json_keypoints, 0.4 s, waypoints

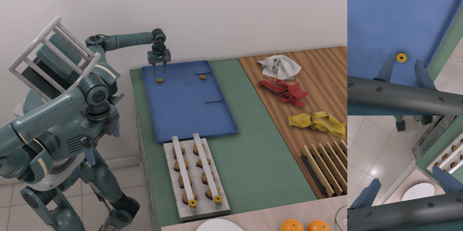R 325 -136 443, 0 0 -100, 0 100 0, 110. L 44 672 87, 1 -1 -100, -73 -68 0, 42. Base. Camera 837 -689 1239, -34 65 -68, 88 47 0
{"right": {"points": [324.8, -135.8, 563.2, 324.8, -200.7, 443.1, 324.8, -70.7, 443.2]}, "left": {"points": [43.0, 673.6, 206.6, 21.6, 650.7, 86.7, 66.9, 693.1, 86.5]}, "base": [0.0, 0.0, 0.000]}

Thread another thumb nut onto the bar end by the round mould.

{"right": {"points": [325.2, -135.8, 562.9, 325.1, -200.8, 442.9, 325.1, -70.8, 442.9]}, "left": {"points": [32.7, 688.0, 160.8, 13.8, 663.8, 40.8, 53.1, 711.7, 40.9]}, "base": [-0.1, 0.1, 0.000]}
